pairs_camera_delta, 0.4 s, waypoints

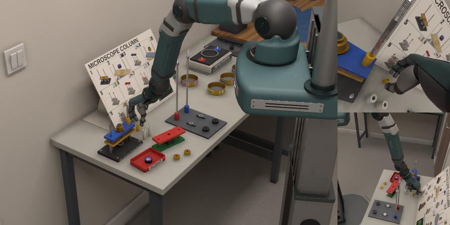R -120 33 2170, 0 85 53, -67 -39 63, 27, tips 15 26 124, 24 68 125, 6 68 125. Base. Camera 1220, 0 -85 -53

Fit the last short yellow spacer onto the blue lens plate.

position x=-2 y=+19 z=+14 rotation rx=+0.1 ry=+0.0 rz=+0.0 grip=+1 thumb thumb_x=+0 thumb_y=+0 thumb_z=+0 index index_x=+0 index_y=+0 index_z=+0 middle middle_x=+0 middle_y=+0 middle_z=+0 | base forward=+0 left=+0 turn_left=+0.0
